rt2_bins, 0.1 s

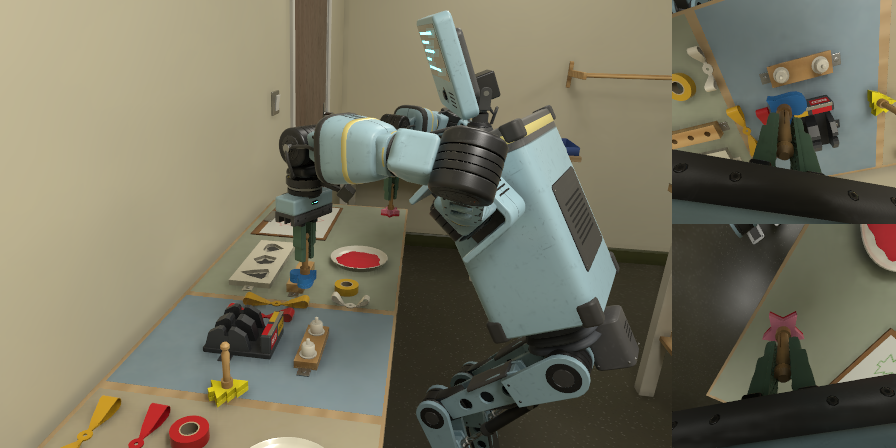R 412 -118 128, 0 -1 -100, 35 94 -1, 13. L 285 505 185, 0 1 -100, 8 100 1, 14. Base. Camera -252 1252 575, 50 -80 -34, -84 -54 2

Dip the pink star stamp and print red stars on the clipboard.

0 128 128 128 128 128 128 255 128 128 128 128 128 128 255 130 114 126
